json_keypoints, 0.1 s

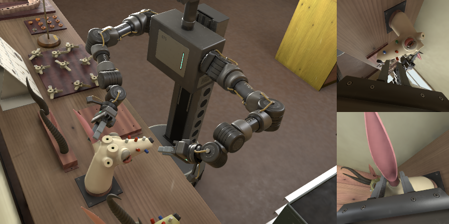R 723 198 223, 85 49 -22, 15 -61 -78, 37. L 565 418 241, 26 -82 -51, 61 -27 74, 19. Base. Camera 1166 901 1162, -56 -46 -68, -72 68 13
{"right": {"points": [621.4, 139.8, 249.0, 718.5, 215.8, 245.1, 727.1, 181.2, 200.8]}, "left": {"points": [533.6, 516.1, 302.1, 576.7, 412.4, 255.4, 552.6, 423.0, 226.3]}, "base": [0.0, 0.0, 0.000]}

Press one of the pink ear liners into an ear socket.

{"right": {"points": [621.6, 140.2, 248.8, 718.7, 216.1, 244.8, 727.3, 181.5, 200.6]}, "left": {"points": [533.0, 516.9, 301.8, 576.1, 413.2, 255.2, 552.0, 423.8, 226.0]}, "base": [0.0, 0.0, -0.001]}
